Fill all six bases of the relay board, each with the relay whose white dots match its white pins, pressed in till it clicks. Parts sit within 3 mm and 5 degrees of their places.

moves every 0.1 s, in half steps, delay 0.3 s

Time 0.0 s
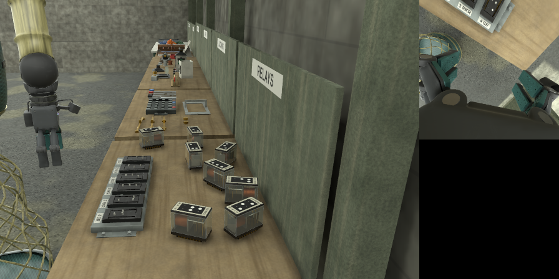C520 R396592464500600501535501406112e365427509

hold
R500498500 B505500506
B517500519
R505500505 B532501536
R511504511 B543502548
B546502552
R502498508 B542502547
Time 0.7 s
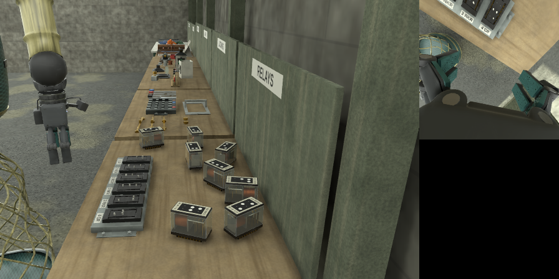C520 R404591470500600501538501408112e370427513

B531501535
R486492495 B516500516
R489496489
hold
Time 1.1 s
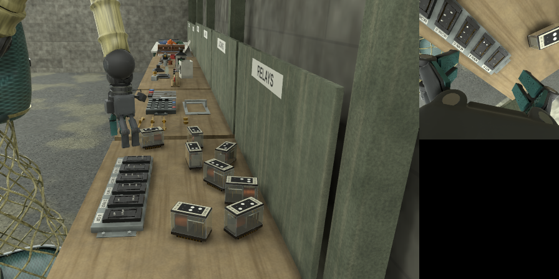C520 R440592506499600500552501415112e400427544

hold
hold
hold
hold
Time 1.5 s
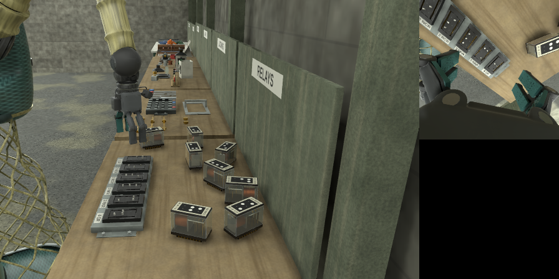C520 R439591506500600501553501415112e401427545

hold
hold
hold
R521500516500496500468
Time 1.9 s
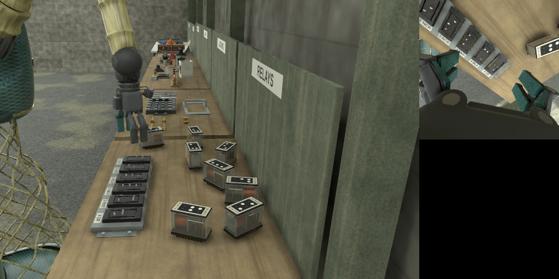C520 R440591506500600501553501415112e401427545

R542498529500490500500
R569498545500472500500
R590498557500452500500
R603500566500434500500e526524528
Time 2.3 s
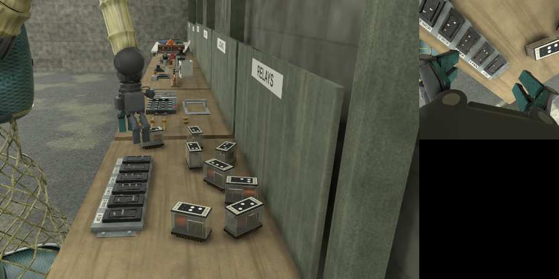C520 R443592508500600501554501416108e401427545

R605500566500426498500e527526520
R603500566500424498500
R603500566500424498500
R603508566500424498500
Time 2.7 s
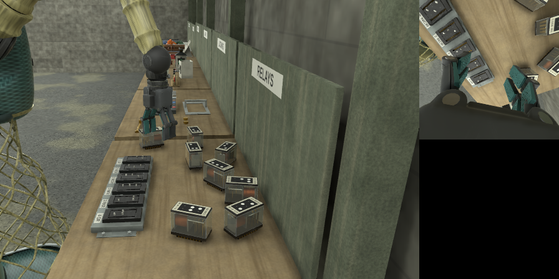C520 R462592520499600500582501443080e407431552

R603520566500422498500e539548493
R600536564500422498500e547560489
R594550559500424498500e551572484
R582570552502424498500e554584480
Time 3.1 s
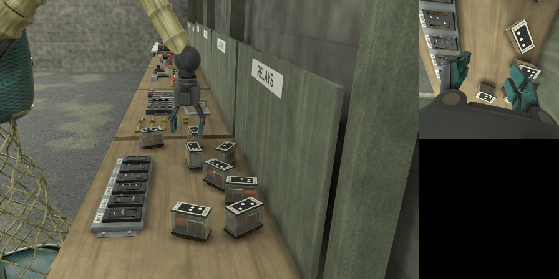C520 R487594536499600499600501504080e415441554

R569584543502428498500
R550590530500446498500
R531586518500466498500
R511568509502484498500
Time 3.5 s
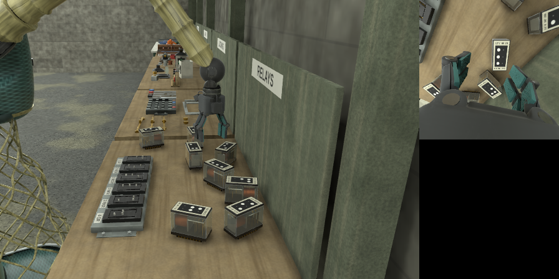C520 R504605546499600499586501551080e424454552

R502546504
R498522502
hold
hold
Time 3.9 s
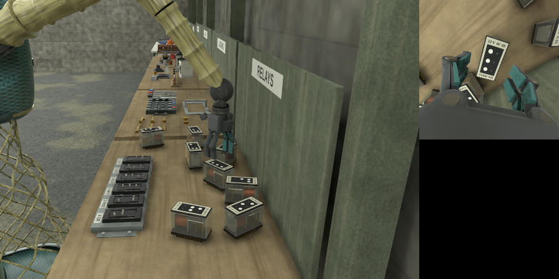C520 R510622550499600500572501569080e433471550

hold
hold
hold
hold
R496498502
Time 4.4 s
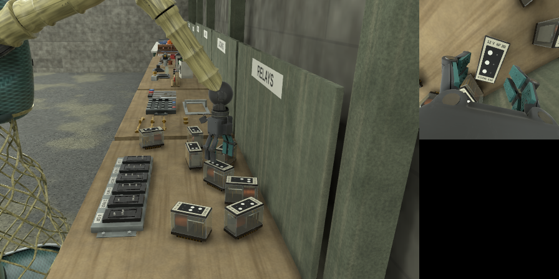C520 R510624550500600500573500569080e433473549

hold
hold
R500498500
hold
R502506504
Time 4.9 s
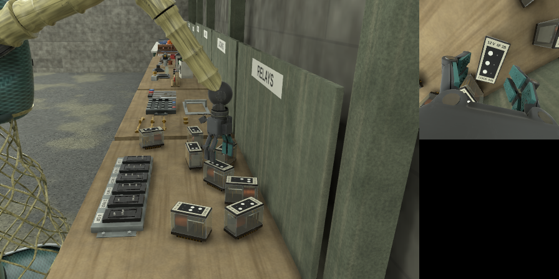C520 R510624550500600500573500569080e433473549

R505516512500498500500
R505534514
R503554508
R500558502
R498548500
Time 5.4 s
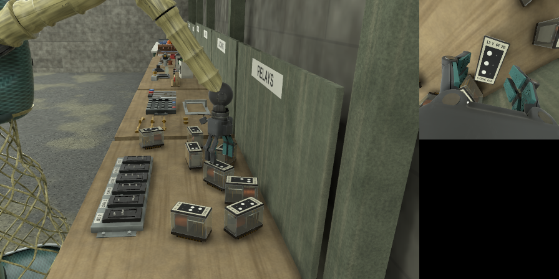C520 R511626551500600500572500569080e435476550

R498526500
R498510500
R498500502
hold
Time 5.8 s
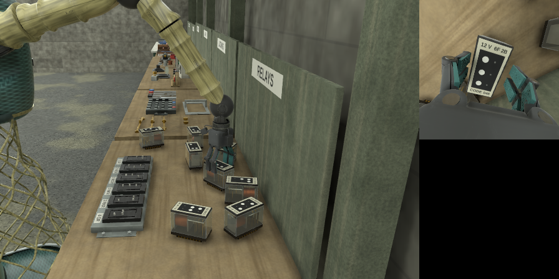C520 R511637552499600500572500569080e437483550

R498498500500500500465
R500498500
hold
hold
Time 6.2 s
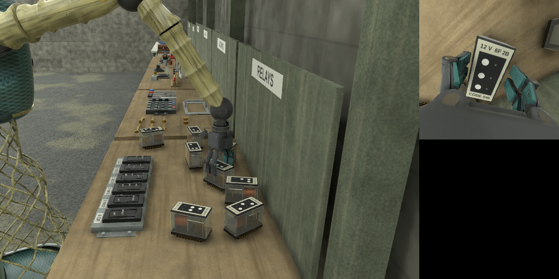C520 R511638552500600500572500569080e438485550

hold
R498498502
hold
hold
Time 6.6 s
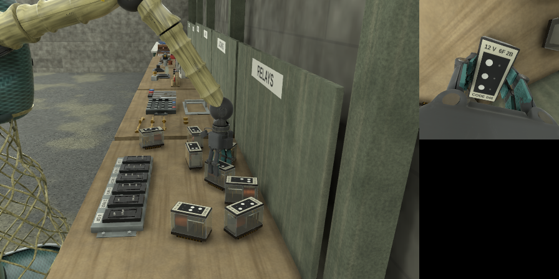C520 R511638552499600500572500569056e438485550

R492476499e491474509
R482452497498504500500e485452507
R455432491498522498500e473424506
R425426482500544500500e465410507
R411436479500564500500e464414519
R411454477500578500500e468428530
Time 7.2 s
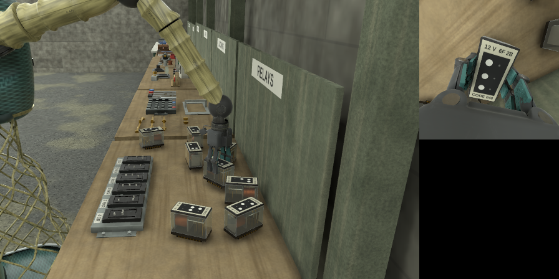C520 R509633551500600500574500567056e435476551

R411474477500584502500e473444534
R409482477500584502500e476454530
R408486475500584502500e478462524
R406488475500586500500e478466520
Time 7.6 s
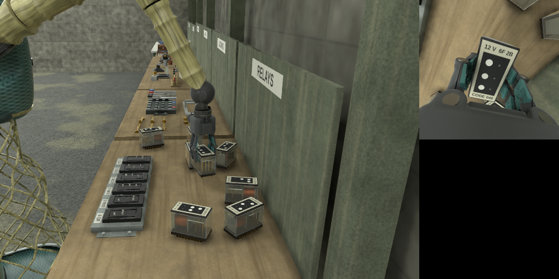C520 R492622547501600500595499531056e429462554

R405492477500586500500e481470513
R405496477500584502500e485476507
R408498475500582502500e486480499
R408502475500584500500e487482489
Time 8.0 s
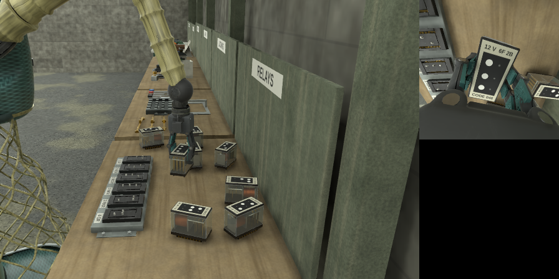C520 R471619541501600500592499461056e423451559

R408504475500584500500e488484477
R408504475502580500500e489486461
R408508475500564500500e488492441
R413512477500546500500
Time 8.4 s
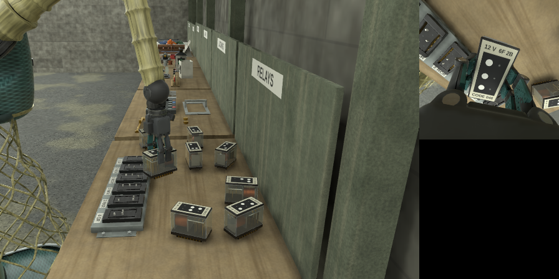C520 R451620536501600499551499414056e420447555

R435516485500524502500
R461516491
R482508499
R494500502500500500500
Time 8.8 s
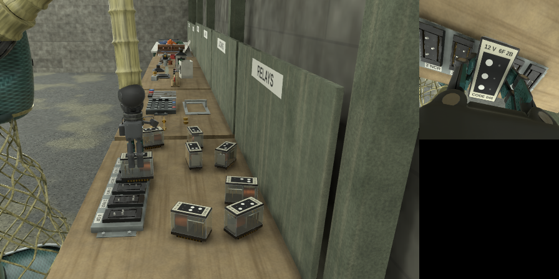C520 R434622531501600499513499401056e418446543

hold
hold
hold
R500504504500498500500
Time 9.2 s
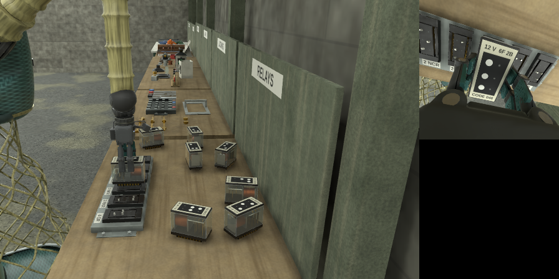C520 R429625530500600500509500400056e418447537

R498512506
R496520504
R496524500
R498524500
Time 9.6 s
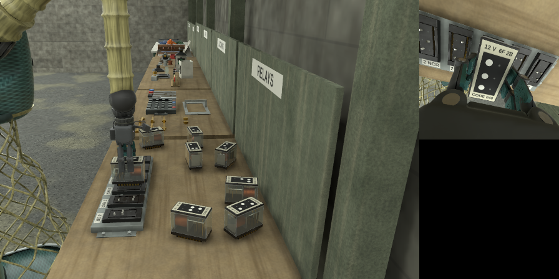C520 R429626530500600500510500400056e418449536

R498522502
R498520502
R498522500
R498532500
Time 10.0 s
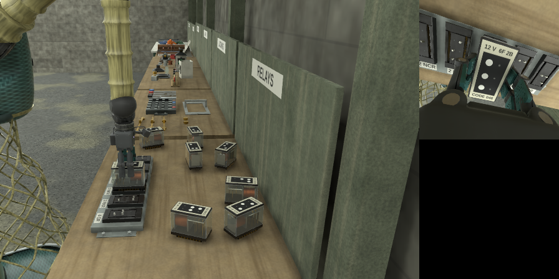C520 R429631530500600500510500400056e421454532

R498540500
R498542500
hold
hold
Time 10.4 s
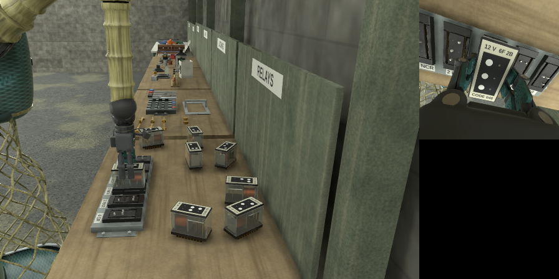C520 R429632530500600499510499401056e421455531

hold
R500522500
R500508500
R500498500
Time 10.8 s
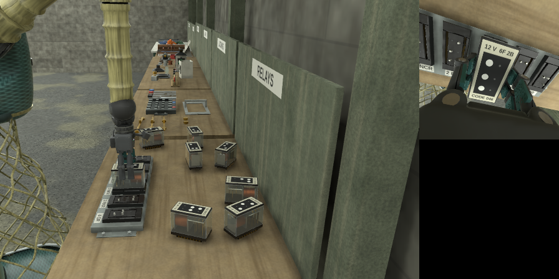C520 R429632530501600499510499401056e421455530

R500490500
hold
R500488500
hold
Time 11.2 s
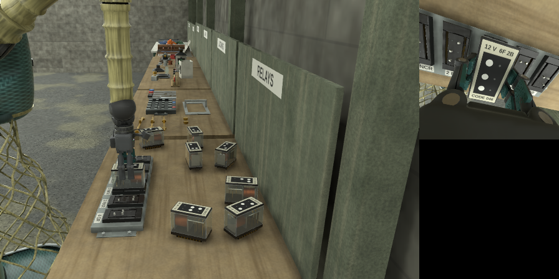C520 R429632530501600499510499401056e420455530

hold
R500492500500500502512
hold
hold
R498498502
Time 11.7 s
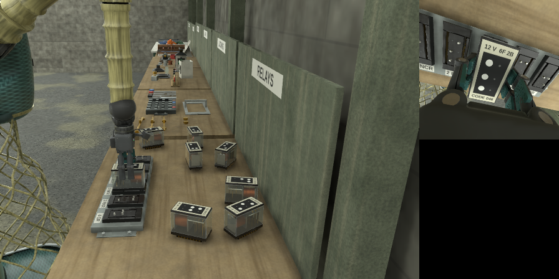C520 R429632530501600499510499401056e421454530

R498496500
R498478500
R500456500500500500512
R510442503
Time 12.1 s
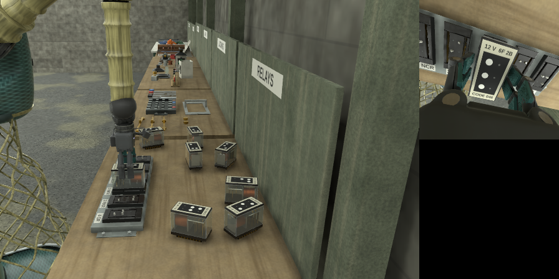C520 R429631530500600499510499401068e421453532

R524440502
R554460496500504500500e499480588
R585486490500506500500
R607500488500506500500
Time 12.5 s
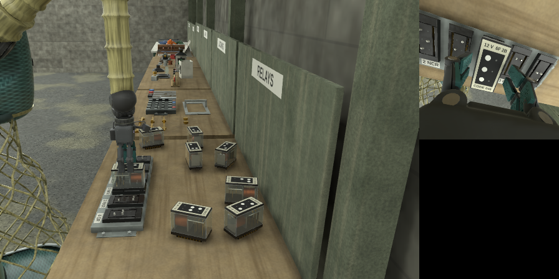C520 R430624530500600499510499401080e417446538

R617502487500506500500
R615498487500508500500
R615496489500508498500
R615498489500508498500e528556548
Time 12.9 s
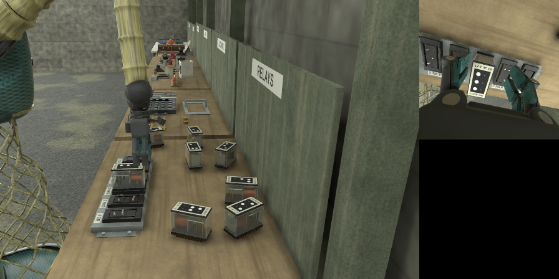C520 R446618528500600500507500400080e420447557

R617500487500508498500
R617502487500508498500
R617500487500508498500
R615498487500508498500e529570512
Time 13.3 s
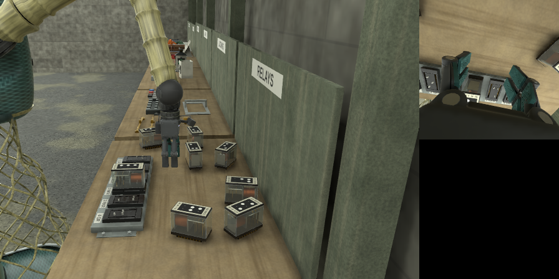C520 R474618525499600500500500400080e428462573

R615498487498508498500
R617502489498508498500
R615504487500506498500
R601508486500504496500
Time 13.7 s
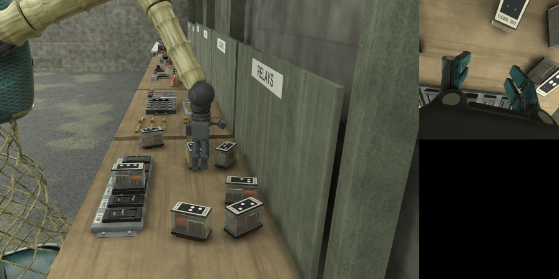C520 R499618522499600500494500400080e434477576

R583512488500504496500
R555520494
R526524496e511544489
R508516497
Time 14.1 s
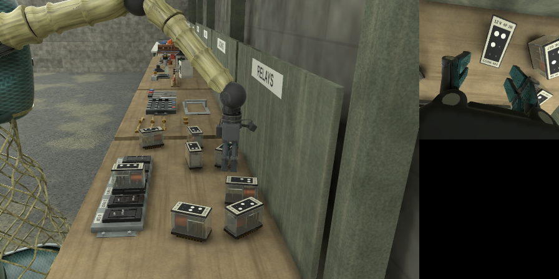C520 R523620520499600500490500400080e440494571

hold
hold
hold
R500514500
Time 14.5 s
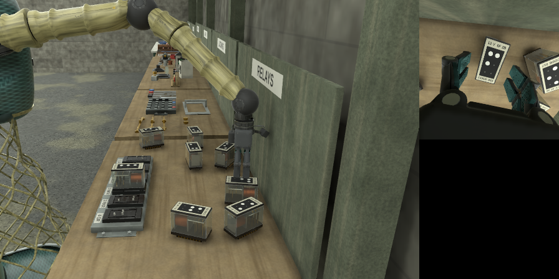C520 R529624519499600500489500401080e441500570

R500534500
R498552498
R498558498
R498548500
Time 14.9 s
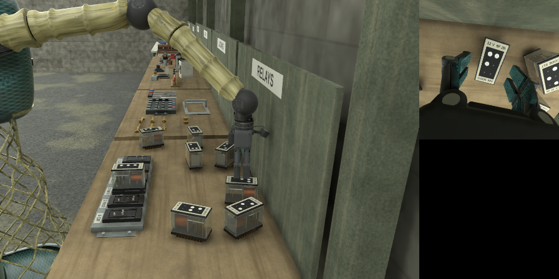C520 R529625519500600500489500401080e441501569

R498530500
R498512502
hold
hold
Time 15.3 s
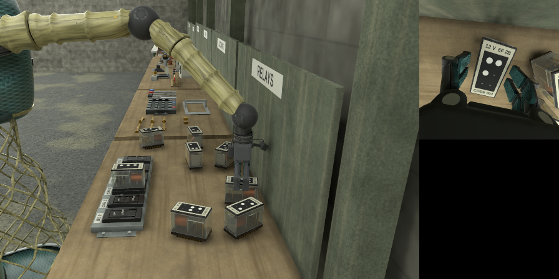C520 R529637519500600500489500401080e443510567

R498498500500500500465
hold
hold
hold
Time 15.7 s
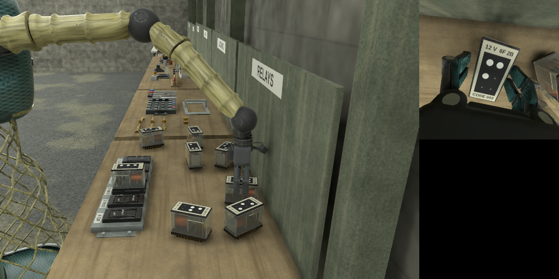C520 R528638519500600500489500401080e443510566

R500498502
hold
hold
hold
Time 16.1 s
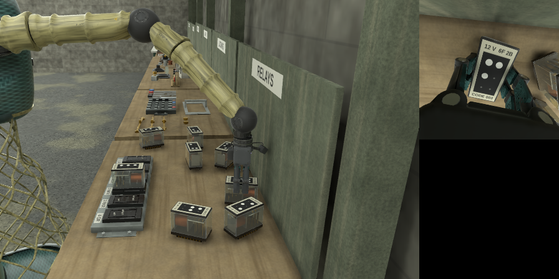C520 R528638519500600500489500401056e443510566

hold
R500498502
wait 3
R491476507
R479452514e492446523
R455434535500498500500e485416543
R428430553e475398560
R409436567498496500500e471398564
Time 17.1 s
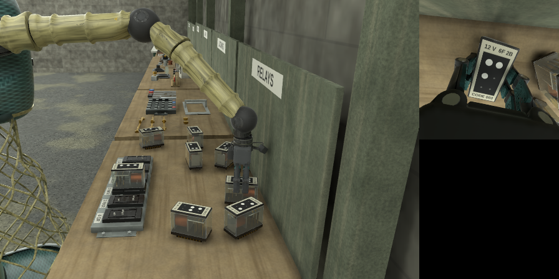C520 R528637519500600500489500401056e443509567

R400450575498494500500e465406560
R398466579500494502500e464420551
R398476577500494502500e465428543
R398486571500494502500e465436540
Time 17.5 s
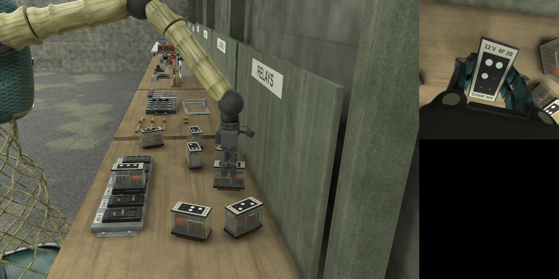C520 R516625528501600500491500400056e437488579

R401494567502492502500e465440538
R401498567502492502500
R398494575500494502500
R396494578500494502500e462452531
